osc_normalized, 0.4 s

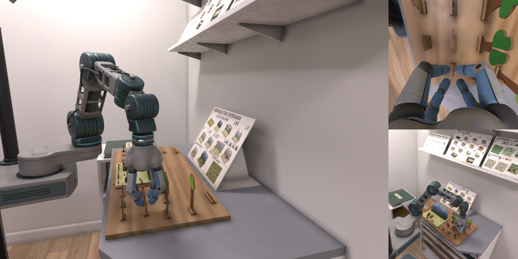R 357 -383 74, 0 0 -100, 58 -81 0, 28, tips 0 -23 158, 24 0 157, 0 24 157, -23 0 158. Base. Camera 200 -1030 410, 42 88 -20, 90 -43 1

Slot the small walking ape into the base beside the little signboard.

[0.005, 0.007, -0.127, 0.001, 0.000, 0.011, 0.66, 0.000, 0.000, 0.000, 0.000, 0.000, 0.000, 0.000, 0.000, 0.000, 0.000, 0.000, 0.000, 0.000, 0.000, 0.000]
